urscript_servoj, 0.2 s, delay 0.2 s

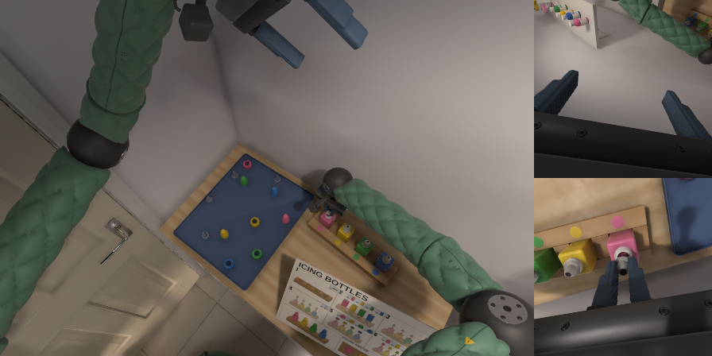R joints 88 50 -115 93 -94 63 -107, 801 -357 140, 0 0 -100, 48 88 0, 14. L joints 91 -6 -35 87 -95 97 -115, 659 -282 913, 0 -75 -67, 42 61 -68, 110. Torso joints 925. Base. Camera 335 -315 1169, 46 17 -87, 25 -97 -6
servoj([1.5324, 0.8721, -2.0102, 1.6225, -1.6366, 1.0988, -1.8658]) # right
rq_move(222) # right
servoj([1.5821, -0.0968, -0.6060, 1.5170, -1.6532, 1.6874, -2.0006]) # left
rq_move(0) # left
set_torso([0.925])
set_base([0.000, 0.000, 0.0000])

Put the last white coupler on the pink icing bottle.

servoj([1.5088, 0.8611, -2.0111, 1.6034, -1.6455, 1.0806, -1.8674]) # right
rq_move(254) # right
set_base([0.000, 0.000, -0.0002])
